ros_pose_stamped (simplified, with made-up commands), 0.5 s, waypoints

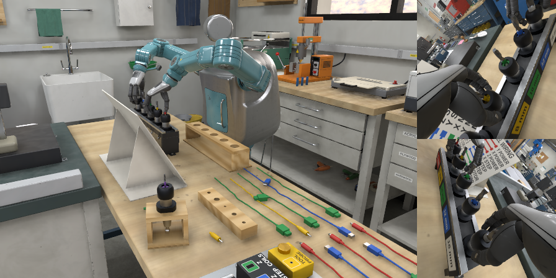R 464 -207 148, 0 0 -100, 75 66 0, 46, tips 15 16 124, 24 77 125, 6 77 125. L 464 50 147, -1 0 -100, -88 47 1, 46, tips 15 -16 125, 24 -77 126, 7 -77 125. Base. Camera 964 1361 521, -47 -82 -34, -87 50 0
right_pose: {position: {x: 0.4636, y: -0.2071, z: 0.1482}, orientation: {x: 0.411, y: 0.912, z: -0.002, w: 0.001}}
right_gripper: {position: 0.0456}
right_thumb: {thumb_x: 0.0150, thumb_y: 0.0164, thumb_z: 0.1244}
right_index: {index_x: 0.0236, index_y: 0.0770, index_z: 0.1253}
right_middle: {middle_x: 0.0061, middle_y: 0.0771, middle_z: 0.1250}
left_pose: {position: {x: 0.4643, y: 0.0496, z: 0.1467}, orientation: {x: 0.514, y: -0.858, z: -0.002, w: 0.002}}
left_gripper: {position: 0.0456}
left_thumb: {thumb_x: 0.0152, thumb_y: -0.0165, thumb_z: 0.1246}
left_index: {index_x: 0.0240, index_y: -0.0768, index_z: 0.1257}
left_middle: {middle_x: 0.0068, middle_y: -0.0772, middle_z: 0.1252}
base: {forward: 0.0000, left: 0.0000, turn_left: 0.000}

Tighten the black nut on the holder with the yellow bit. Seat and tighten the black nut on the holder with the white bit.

right_pose: {position: {x: 0.4645, y: -0.2078, z: 0.1479}, orientation: {x: -0.051, y: 0.999, z: -0.003, w: 0.001}}
right_gripper: {position: 0.0458}
right_thumb: {thumb_x: 0.0144, thumb_y: 0.0157, thumb_z: 0.1244}
right_index: {index_x: 0.0236, index_y: 0.0772, index_z: 0.1253}
right_middle: {middle_x: 0.0057, middle_y: 0.0770, middle_z: 0.1250}
left_pose: {position: {x: 0.4646, y: 0.0483, z: 0.1479}, orientation: {x: 0.849, y: -0.528, z: -0.002, w: 0.002}}
left_gripper: {position: 0.0457}
left_thumb: {thumb_x: 0.0150, thumb_y: -0.0165, thumb_z: 0.1246}
left_index: {index_x: 0.0239, index_y: -0.0768, index_z: 0.1257}
left_middle: {middle_x: 0.0067, middle_y: -0.0771, middle_z: 0.1256}
